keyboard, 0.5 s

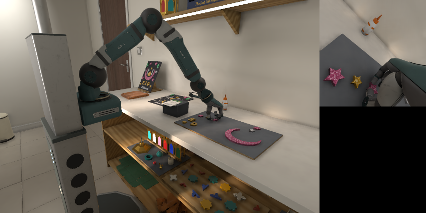R 297 371 850, 5 99 -14, 94 0 34, 6, tips 18 29 107, 18 57 108, 6 44 69. Base. Camera 379, -1 32 95, 100 2 0

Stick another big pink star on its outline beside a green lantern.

> a6 r38 w37 i1 q3 x3 middle 0 1 -2
